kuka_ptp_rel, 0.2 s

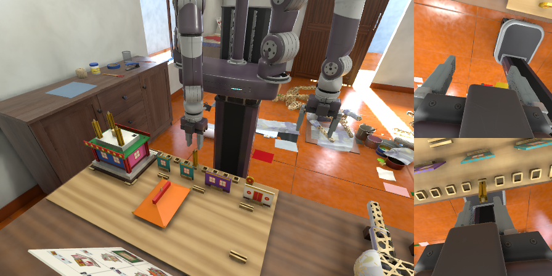R joints -32 23 56 98 1 3 31, 295 -42 874, 0 0 -100, -1 -100 0, 37. L joints 61 -1 46 126 1 8 -62, 165 375 983, 1 1 -100, 0 -100 -1, 94. Torso joints 800. Base. Camera 893 280 1384, -75 -33 -58, -41 91 1

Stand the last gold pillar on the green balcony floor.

R: PTP_REL {A1 0.09, A2 3.32, A3 0.74, A4 -2.53, A5 0.12, A6 -1.51, A7 -0.21}
L: PTP_REL {A1 -0.05, A2 0.03, A3 -0.01, A4 -0.03, A5 -0.03, A6 0.02, A7 0.08}
